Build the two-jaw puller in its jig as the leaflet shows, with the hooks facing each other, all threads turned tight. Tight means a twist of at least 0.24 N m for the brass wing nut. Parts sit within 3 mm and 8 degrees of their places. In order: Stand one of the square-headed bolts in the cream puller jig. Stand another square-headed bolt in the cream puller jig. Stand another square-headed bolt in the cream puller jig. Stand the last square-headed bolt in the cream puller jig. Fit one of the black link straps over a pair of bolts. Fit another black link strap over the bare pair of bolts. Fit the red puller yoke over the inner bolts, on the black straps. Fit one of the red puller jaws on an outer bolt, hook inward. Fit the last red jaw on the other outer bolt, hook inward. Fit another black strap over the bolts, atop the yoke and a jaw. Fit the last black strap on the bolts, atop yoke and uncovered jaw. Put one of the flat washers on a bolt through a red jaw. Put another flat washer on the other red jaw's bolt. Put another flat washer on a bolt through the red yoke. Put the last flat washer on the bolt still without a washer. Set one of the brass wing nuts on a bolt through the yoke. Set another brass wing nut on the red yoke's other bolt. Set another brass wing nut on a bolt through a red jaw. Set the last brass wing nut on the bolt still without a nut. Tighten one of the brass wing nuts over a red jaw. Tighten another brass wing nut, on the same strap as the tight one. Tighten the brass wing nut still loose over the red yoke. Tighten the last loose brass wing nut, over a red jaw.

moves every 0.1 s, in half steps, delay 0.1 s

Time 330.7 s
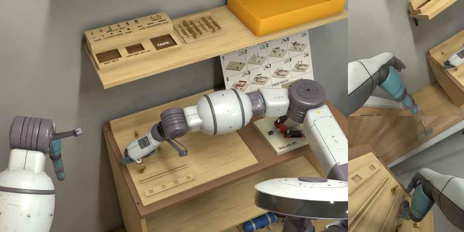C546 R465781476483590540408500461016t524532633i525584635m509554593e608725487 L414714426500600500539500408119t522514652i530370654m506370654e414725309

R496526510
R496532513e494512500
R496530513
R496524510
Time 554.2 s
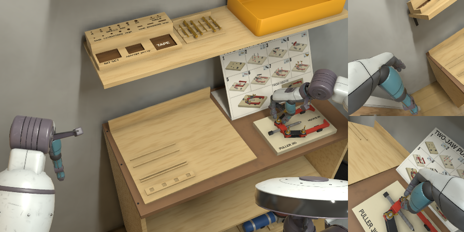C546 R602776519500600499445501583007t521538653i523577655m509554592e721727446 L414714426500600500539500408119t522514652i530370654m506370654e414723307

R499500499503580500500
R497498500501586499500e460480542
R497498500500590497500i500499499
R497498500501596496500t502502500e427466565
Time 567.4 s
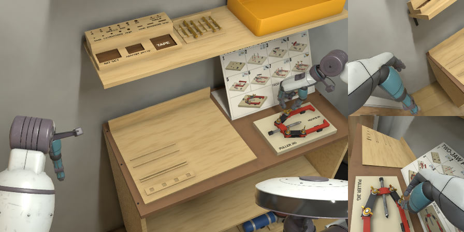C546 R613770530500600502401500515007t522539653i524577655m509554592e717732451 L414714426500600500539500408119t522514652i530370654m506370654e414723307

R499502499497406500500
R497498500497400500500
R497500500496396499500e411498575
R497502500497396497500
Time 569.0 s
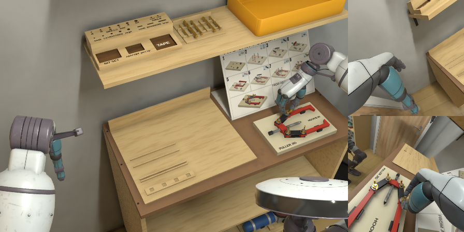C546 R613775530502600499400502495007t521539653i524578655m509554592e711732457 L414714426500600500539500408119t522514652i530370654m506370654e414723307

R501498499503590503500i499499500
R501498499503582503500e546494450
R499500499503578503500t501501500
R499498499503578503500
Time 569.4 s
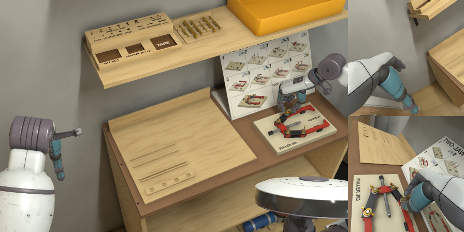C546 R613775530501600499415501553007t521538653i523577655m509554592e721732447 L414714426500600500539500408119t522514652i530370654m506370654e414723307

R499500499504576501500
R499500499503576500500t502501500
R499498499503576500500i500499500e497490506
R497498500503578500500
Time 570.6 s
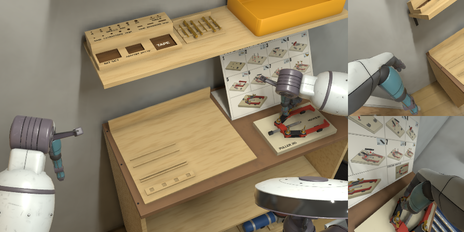C546 R612775530499600501575501566006t521539653i523577655m509554592e698727467 L413714426500600500539500408119t522514652i530370654m506370654e414723308

hold
hold
R501494501500484500500e513494490
R499490501500468500500
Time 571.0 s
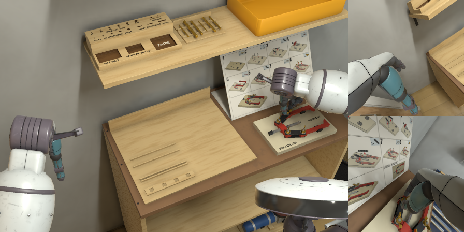C546 R612774530500600500571500570006t522539653i523577655m509554592e698727467 L414714426500600500539500408119t522514652i530370654m506370654e414723307

R500480500500460500500
R501478499500456500500
R503484500499432501500t499500501e556498454
R500496500500406503500t499499501e573508435
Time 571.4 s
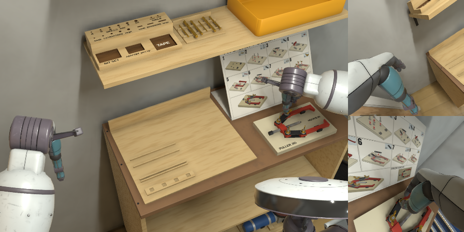C546 R612770530501600499534500594006t522540653i524577655m509554592e706726461 L414714426500600500539500408119t522514652i530370654m506370654e414723307

R503498500500400503500
R504500499499402504500
R503500500500408506500
R501500501500414506500e540508458
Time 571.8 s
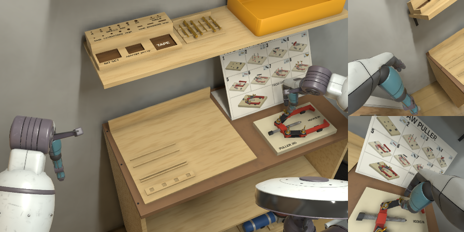C546 R612770529502600500465501594007t522539654i524577655m509554592e719730448 L414714426500600500539500408119t522514652i530370654m506370654e414723307

R500502500500418506500
R501500501499420504500
R501500501499422504500
R501500501499422504500
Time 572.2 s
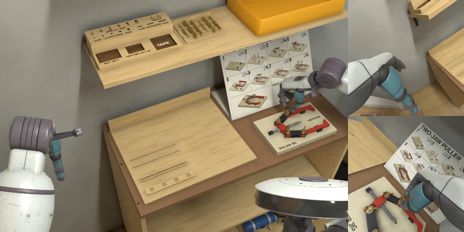C546 R612770529501600501423501563007t522539654i524577655m509554592e722731445 L414714426500600500539500408119t522514652i530370654m506370654e414723307

R500502500497422503500
R499500501497420503500e471500533
R499500501497414503500
R500502500497408500500e445498556
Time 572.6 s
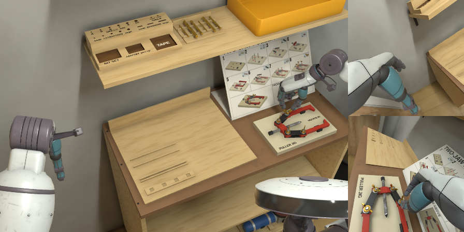C546 R613770530500600501400500508007t522539654i524577655m509554592e716732452 L414714426500600500539500408119t522514652i530370654m506370654e414723307

R499504499496402499500 Le500500503
R497500500496394499500e417496572
R497502500496390499500
R496496501499390499500e403494569
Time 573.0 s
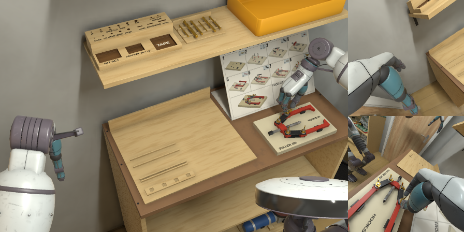C546 R613770530499600501423500436007t522539654i524578655m509554592e701731466 L414714426500600500539500408119t522514652i530370654m506370654e414723307

R499506499497408497500 Le499508504
R499516499497448497500e454498530
R500526500 Le500502503
R500516500499498496500
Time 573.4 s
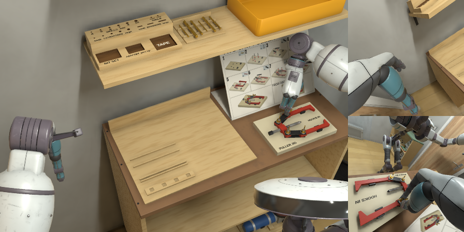C546 R612773530499600500457500410007t522539654i524578655m509554592e690731472 L413714426500600500539500408119t522514652i530370654m506370654e414724308

R501510499500516497500
R501506499500558497500
R500500500500592500500
R503498500501604501500e587504438
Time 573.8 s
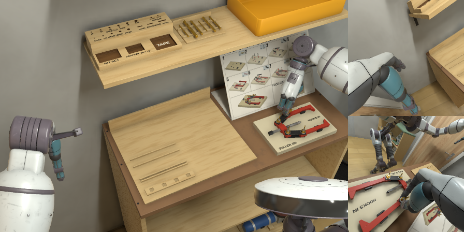C546 R612775530501600500427501432007t522539654i524578655m509554592e698733467 L413714426500600500539500408119t522514652i530370654m506370654e414723307

R504498499501606501500
R503498497501604501500
R501498499501600504500i500498499e575498428
R501498499503592503500t500500499
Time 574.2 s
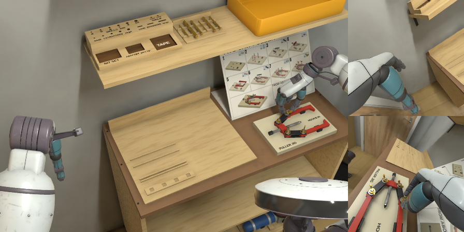C546 R612775530502600499400502502007t521538654i524578655m509554592e714733454 L414714426500600500539500408119t522514652i530370654m506370654e414723307

R501498499503584503500
R499500499503578503500t501501499
R499500499503576503500
R500498500504576501500t501503500i500498500e519492479
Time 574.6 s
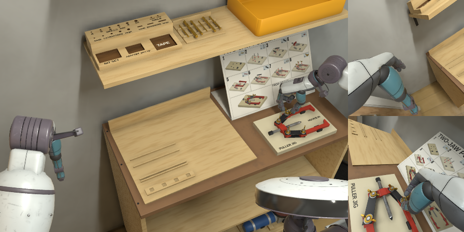C546 R613775530501600499418501558007t520538653i524577654m509554592e722732446 L414714426500600500539500408119t522514652i530370654m506370654e414723307

R499498499503578500500t502506499i501495499m500500498
R499498499503578500500t501509498i501492498m500499496
R499500499501580499500
R499498499501586499500t501505499i500498499m500500496
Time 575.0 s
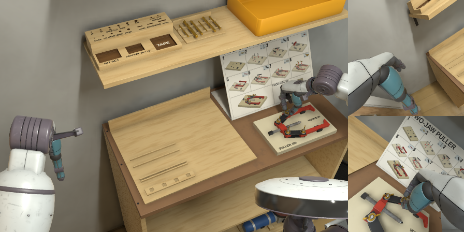C546 R613775529499600499471501596000t520543652i524572653m509553589e721731446 L414714426500600500539500408119t522514652i530370654m506370654e414723307

R497498500503594497500t502501500i500501500m500500496
R497498500503600497500t502500501i500502501m500500496
R497500500501604496500t502499500i500503501m500501497e424484574
R497500503500606494500m500501500
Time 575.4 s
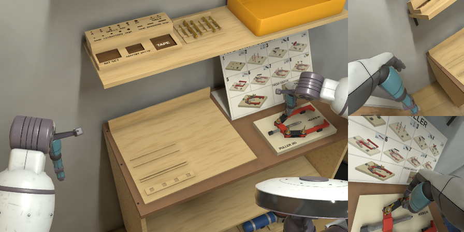C546 R613775529498600500534501594002t520542653i524574654m509554585e710730457 L414714426500600500539500408119t522514652i530370654m506370654e414723308

R496498501500604494500t501499500i499502500m500500502e405476575
R497498500500572494500m500500504
R497498500500530494500t502498501i499502501m499500507
Rm499500506
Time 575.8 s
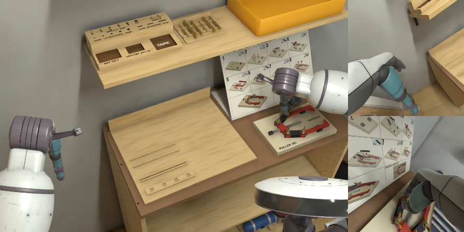C546 R612775529499600500576500565005t519539653i524576654m509554589e698727467 L413714426500600500539500408119t522514652i530370654m506370654e414723307

Rt503499501
Rm500500502
R499496501500488500500
R499492501500472500500t502501500
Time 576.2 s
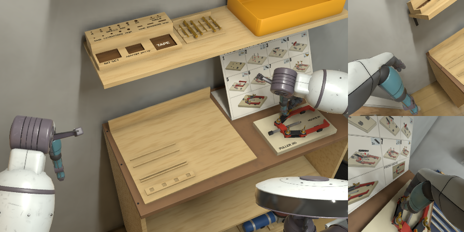C546 R612774530500600500572500570008t521538654i523577655m508554593e698727467 L414714426500600500539500408119t522514652i530370654m506370654e414723307

R503484500500464500500e533494476
R503476500499458501500t502502499e534488472
R500482500499436501500t500501499
R500492500500410503500
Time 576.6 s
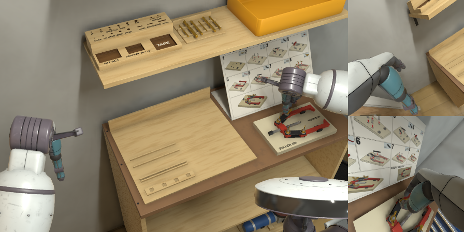C546 R612770530501600499546500589006t523539653i523577655m508554593e706726461 L414714426500600500539500408119t522514652i530370654m506370654e414723307

R504502499500400503500
R504500499501402504500t499500500e569516433
R503500500500408506500
R500498500500414506500
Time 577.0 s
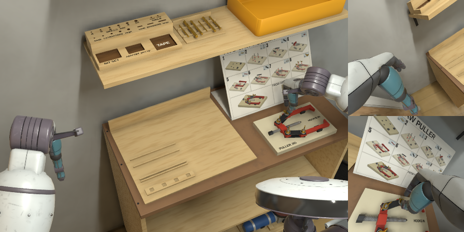C546 R613771529502600500476501597006t522539653i523577655m508554593e719729449 L414714426500600500539500408119t522514652i530370654m506370654e414723307

R500500500499418504500
R501500501499420504500
R501502501499420504500e503504497
R501500501499422504500
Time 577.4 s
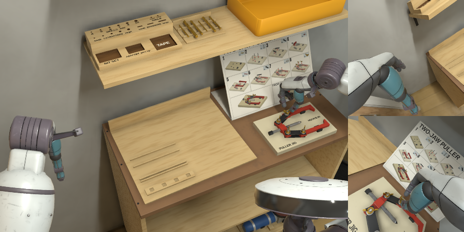C546 R612771529501600500425501566006t522539653i523577655m508554593e722731445 L414714426500600500539500408119t522514652i530370654m506370654e414723307

R501500501497422503500
R500502500497420503500e474502531
R499502501497416503500
R499500501497408500500e445498559
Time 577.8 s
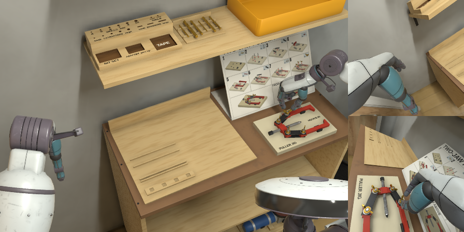C546 R613771529500600501400500503006t522539653i523577655m508554593e717732451 L414714426500600500539500408119t522514652i530370654m506370654e414723307

R499502501497402500500 Le500500500
R497500500497396500500
R497498500497392500500
R499504499497390497500
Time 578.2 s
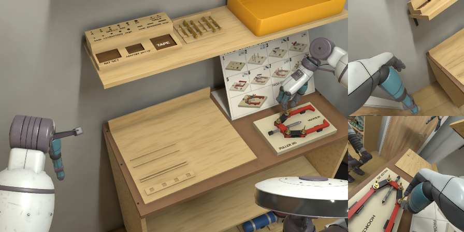C546 R613771530498600502420500440006t522539653i523577655m508554593e702731465 L414714426500600500539500408119t522514652i530370654m506370654e414723307

R497504500497400497500
R497516500496440496500e444500534
R499524499497478494500
R503518497
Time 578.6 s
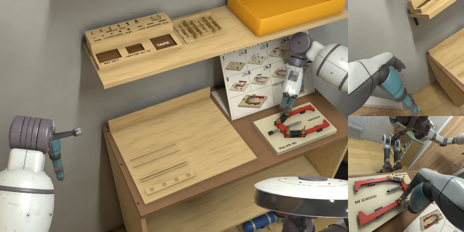C546 R612773530499600500456500410006t522539653i523577655m508554593e690732472 L413714426500600500539500408119t522514652i530370654m506370654e414723307

R501512499499510499500
R500506500499550499500
R500502500501586499500e573502452
R504498499503602500500
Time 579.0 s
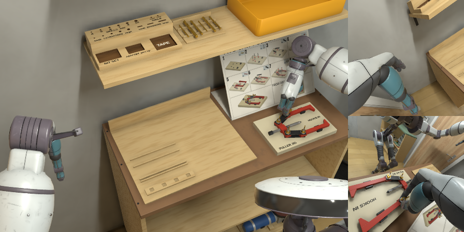C546 R612775530502600500423501436006t522539653i523578655m508554593e697733468 L414714426500600500539500408119t522514652i530370654m506370654e414723307

R504496499501606501500
R501498499501606504500e586498425
R500498500501602504500i500499499 Le499506504
R500498500503592503500e563496436
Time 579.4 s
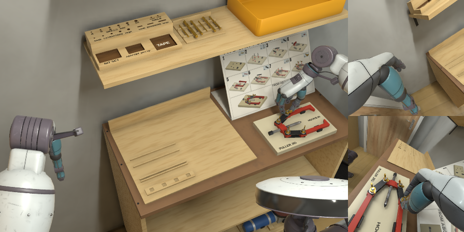C546 R613775530502600499400502507007t521539653i523577655m508554593e714732454 L414714426500600500539500408119t522514652i530370654m506370654e414723307

R500502500503584503500
R499496499503580503500
R501500496503578503500t501501500
R501498499504576501500
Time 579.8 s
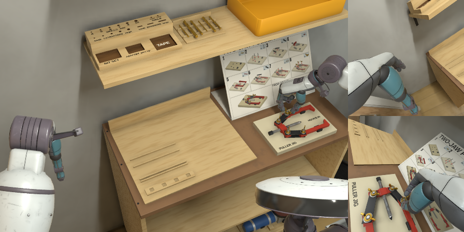C546 R613775530500600499417501556007t520539653i523577655m508554593e722732446 L414714426500600500539500408119t522514652i530370654m506370654e414723307

R499500499503576500500
R499500499503578500500t502501500e500490503
R499498499501578499500i500499500
R497498500501584499500
